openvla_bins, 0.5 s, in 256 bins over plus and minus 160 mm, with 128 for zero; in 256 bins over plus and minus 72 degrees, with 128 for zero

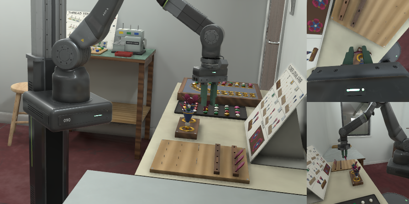R 186 0 1493, -4 97 23, -91 6 -41, 23. Base. Camera 538, 6 -96 -27

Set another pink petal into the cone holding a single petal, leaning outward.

85 111 171 122 178 142 41 128 128 128
